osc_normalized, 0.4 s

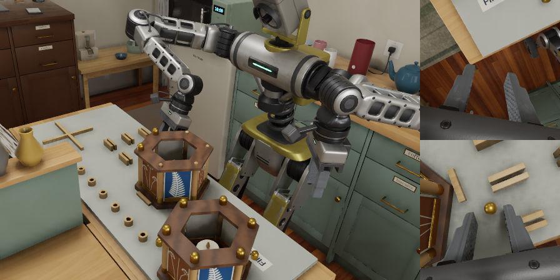R 382 -129 60, 42 -7 -91, -17 -99 0, 34. L 366 396 231, 0 -1 -100, -65 -76 0, 38. Base. Camera 1009 726 735, -60 -61 -52, -75 66 8

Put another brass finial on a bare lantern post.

[0.078, -0.019, -0.160, 0.000, 0.000, 0.000, 0.39, 0.000, 0.000, 0.000, 0.000, 0.000, 0.000, 0.32, 0.000, 0.000, 0.000]
